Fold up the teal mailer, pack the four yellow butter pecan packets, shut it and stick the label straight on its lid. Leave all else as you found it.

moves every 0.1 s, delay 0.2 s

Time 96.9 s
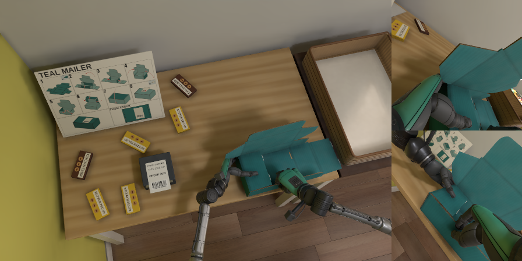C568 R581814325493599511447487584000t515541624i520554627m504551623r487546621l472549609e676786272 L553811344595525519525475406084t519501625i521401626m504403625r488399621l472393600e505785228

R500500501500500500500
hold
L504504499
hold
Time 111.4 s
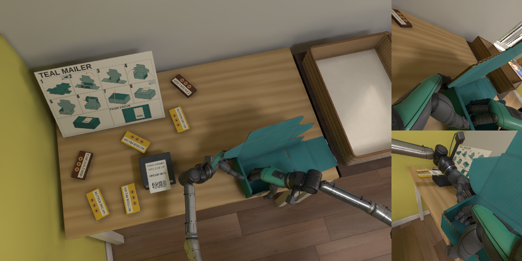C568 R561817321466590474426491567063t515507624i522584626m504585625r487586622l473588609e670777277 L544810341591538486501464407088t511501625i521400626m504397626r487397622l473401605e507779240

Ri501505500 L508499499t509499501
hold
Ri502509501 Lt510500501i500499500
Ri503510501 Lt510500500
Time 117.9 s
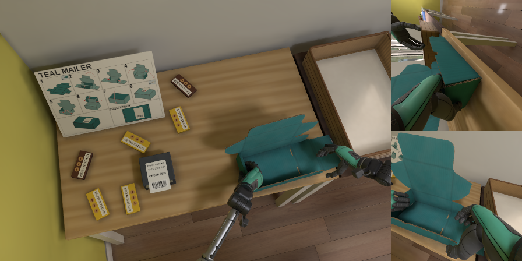C568 R618802338454588489477500597062t514508624i521586626m504585625r487586622l473588609e713770267 L547820336469570564406487470004t514461622i519442624m504442624r488442620l473441609e498775225

R483521473500503500500 L479504473499503500500
R483521474500503500500 L480503474499504500500t506477490i502521492r500501500
R483522474500503500500 L481502475498504500500
R484520476500504500500e495512497 L482501476498503501500
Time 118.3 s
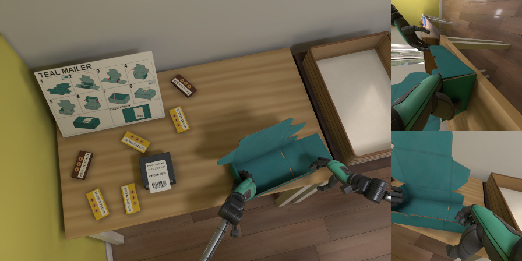C568 R611810328454588492482500598062t514508624i521586626m504585625r487586622l473588609e712775265 L540820326473570566404487474004t514460622i517440625m504442624r488443620l473443609e492765216

R490513484 L487501483499502501500
R496504494
hold
L500502500t505476489i503523490m500507497r500501500l500501500
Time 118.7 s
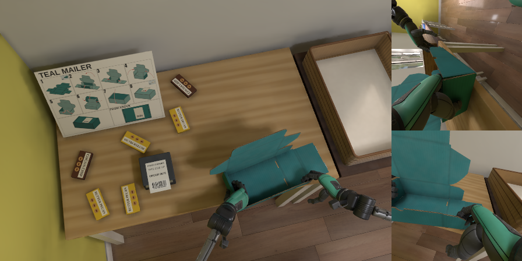C568 R606817320453588494486499599062t514508624i521586626m504585625r487586622l473588609e711779264 L534820319475571566403486478004t514460622i517441625m504442624r488444620l473443609e489756211

hold
R500500496500501500500
R500500487500504500500 L499502499499501500500
R499500480500507500500 L499502498499502500500
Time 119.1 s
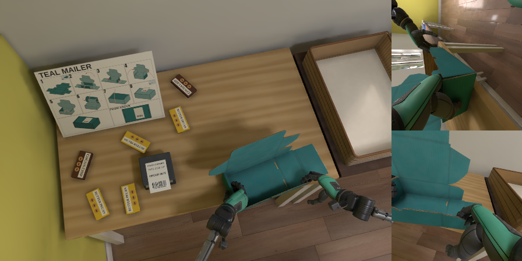C568 R606817319453588494487500599062t514508624i521586626m504586625r487586622l473588609e711779264 L534820319475571566403486478003t515460622i518441625m504443624r488445620l473444609e489756211

R498500477500508500500 L499501498499503500500
R498500478499508500500 L500501498500503500500
R499500478499507500500m500499500 L499501498500502500500
R499500482500506500500 L499501498500502500500
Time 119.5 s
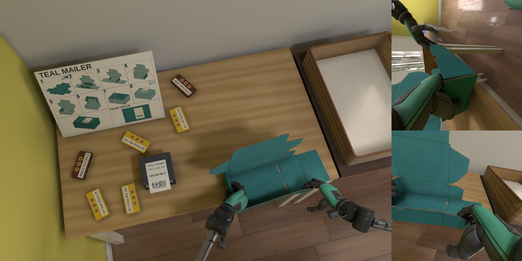C568 R606817311453588499497500600063t514508624i521586626m504586625r487586622l473588609e711782261 L535820318478571567403486482004t514461623i518441625m504443624r488444620l473444609e489756211

hold
hold
Rm500499500
R500499500 L500501499
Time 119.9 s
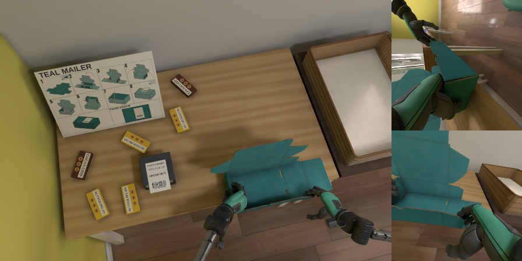C568 R606817307453588501502500600062t514508624i521586626m504586625r487586622l473588609e711784260 L534820318479571567402487484004t514461623i518442625m504443624r488444620l473444609e489755211

R500499502
R499500512500497500500
R497500524500495500500e496491508
R497499532500494500500
R497498534500494500500
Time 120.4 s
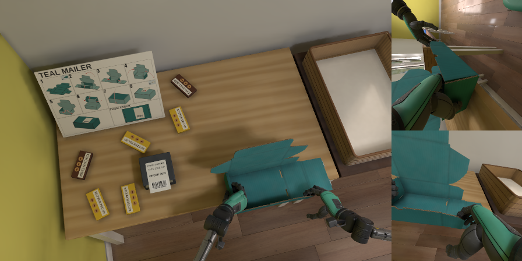C568 R605817310453588500500500600062t514508624i521586626m504585625r487586622l473588609e710782261 L534820318479571567402487484004t514461623i518442625m504443624r488444620l473444609e489755211

R498499533500494500500 Lt504474488i501523490m501506498l500501500
R497499533500494500500
R494499530500495500500
R491499528500496500500 Li498521491r500501500
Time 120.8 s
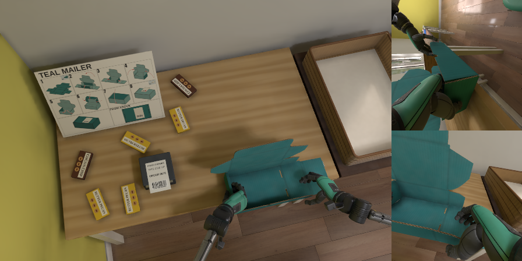C568 R604816323453588496491500600062t514508624i521586626m504585625r487586622l473588609e707779266 L535820318479571568402487483004t515461623i521442625m504443624r488444620l473444609e489755211

R485498523t501501501
R479499518t502502501
R473499510501500500500e476499512
R471499503t503504500e476499511 Lt500474488i497521490m500504498r500501500
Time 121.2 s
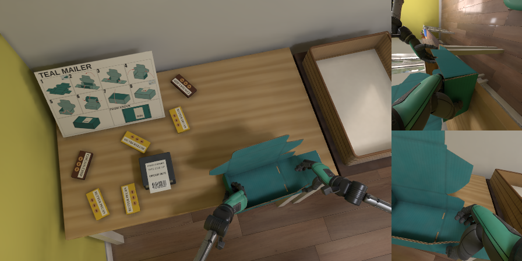C568 R600816333453588493486501599064t513506624i521586626m504585625r487586622l473588609e699778270 L534819318479570568402487483003t517461623i523442626m505444624r488445620l473445609e489755211

R470499495
R472499491t504504500
R482501492t504505500
R492501497
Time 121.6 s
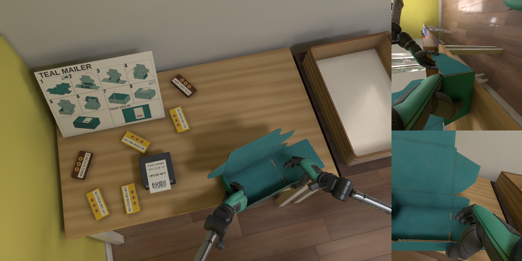C568 R589816333453588493485500599064t513506624i521586626m504585625r487586622l473588609e691779274 L534819318478570568402487482003t518461623i523441626m504445624r488446620l473445609e489755211

Rt504506501
Li497522489r500501500
Rt505506501
R504501494500501500500t505506500 Lt500468484i497526487m500505498r500502499
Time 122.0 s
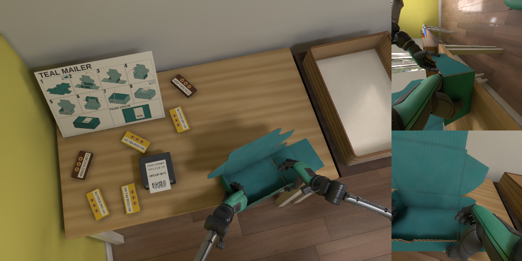C568 R586816332453588493486500599064t514507625i521586626m504585625r487586622l473588609e689779274 L534819318478570567403486482003t518461623i523441626m504445624r488446620l473445609e489755211

R513501484500502500500 L500503500t500467482r500502499
R522502475500503500500 L500503501i497527486r500502499
R526502472500504500500t499500500 L500503503i499528485m500506497
R525502471499504500500t497497500e529502486 L500503503i499529485
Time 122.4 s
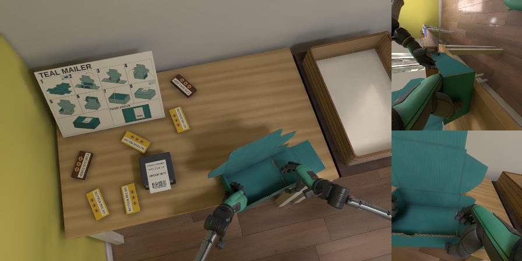C568 R590816326453588495488499599058t518512625i521586626m504585625r487586622l473588609e695780271 L534819318478571567402487483003t517460623i520441626m504444624r488448620l473445609e489755211

R524502472499503500500t497496500 L499503504
R524502472499503500500l500499501 L499503504
R524502471l500498501 L499502503
R520501485l500500501 L500503501
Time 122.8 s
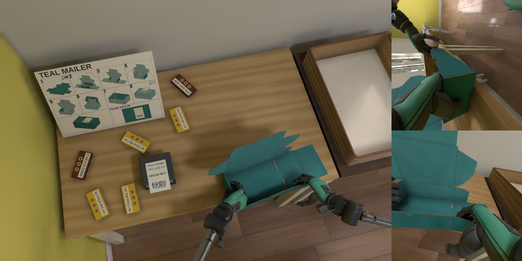C568 R600817315453588497493500600061t516509625i521586626m504585625r487586622l473588609e706782265 L534819320479571568402487483003t516461623i521442625m503444624r488447620l473445609e490757212

R512501508500498499500 L499506501
R505500528500495499500 L499508501
R503500536500494500500e497488510 L499509500
R503500530499495500500l500501500e497490508 L499510500
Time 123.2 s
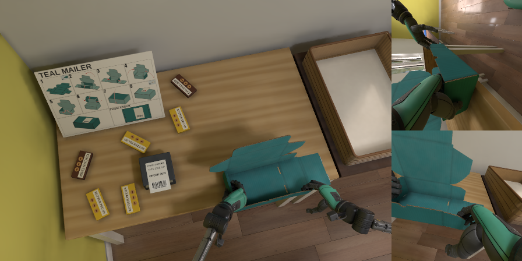C568 R606817315453588496491499600062t516508625i521586626m504585625r487586622l473588610e711780263 L534820320479570568402487483003t515462623i521443625m503444624r488447620l473445609e490757212

R501501517e498495504
R500500506500499500500l500499500 Lt506464479i499522490m501507496
R499501501l500499500
hold
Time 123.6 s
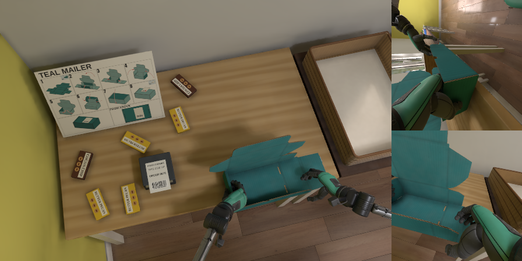C568 R606817323453588493486500599062t516508625i521586626m504585625r487586622l473588610e710778265 L534820320479570568402487483003t515462623i520443625m504444623r488447620l473445609e490757212

R499501503l500500499
R497500513500499500500l500500499
R494500523500498500500l499504499
R491500528500498500500
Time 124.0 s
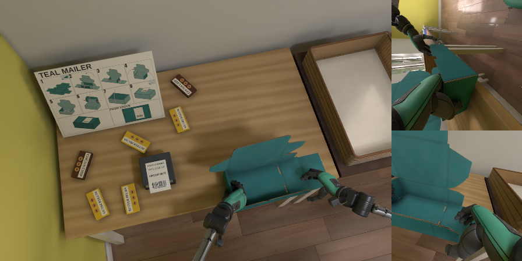C568 R606817324453588494486500599062t516508625i521586626m504585625r487586622l474582611e709778265 L534820320479570568402487483003t515461623i519442625m504444623r488446620l473445609e490757212

R490500528500498500500
R488499526l500501499
R487500523l500501499
R490500514500500500500t501502500l500500499 L499509500498500500500
